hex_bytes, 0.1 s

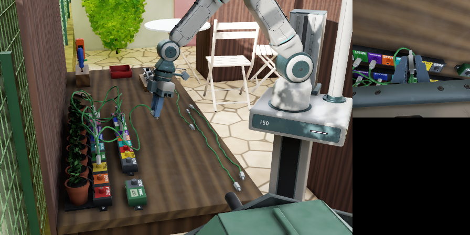R -76 556 1347, -21 97 -13, 51 0 -86, 15. Base. Camera 699, 0 39 92, 100 0 0

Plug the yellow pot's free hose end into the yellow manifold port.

7288D28588206FF896FFF800800800
